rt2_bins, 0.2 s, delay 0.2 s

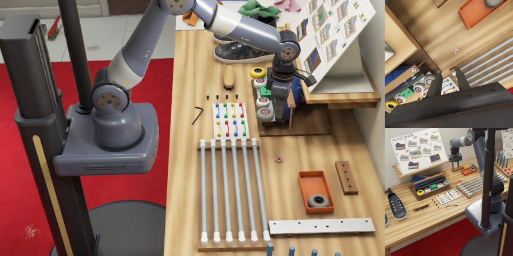R 558 0 169, -1 1 -100, -31 -95 -1, 34. Base. Camera 326 -1271 1144, -2 78 -63, 100 0 -4

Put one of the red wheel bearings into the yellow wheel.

0 129 120 94 128 128 128 177 128 128 128
